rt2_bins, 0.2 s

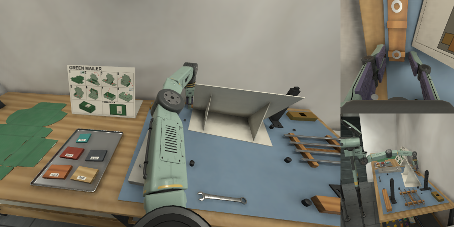R 939 -104 32, 4 -9 -100, -100 5 -5, 44. Base. Camera 240 3 556, 75 3 -66, 3 -100 0

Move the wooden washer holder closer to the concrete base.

0 128 128 128 128 127 128 203 128 128 128
